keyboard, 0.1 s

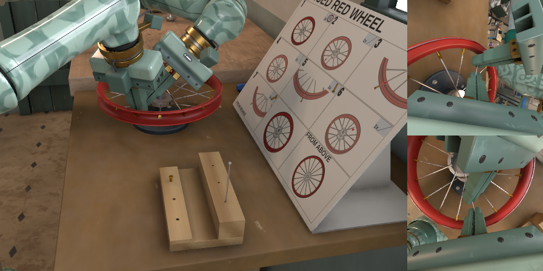R -106 330 666, 11 94 32, 95 0 -31, 3. L -95 326 702, -67 69 -27, -73 -68 8, 0. Base. Camera 406, 2 50 87, 100 -3 0

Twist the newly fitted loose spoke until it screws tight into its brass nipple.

R> x3 L> f1 k1 e1 l3
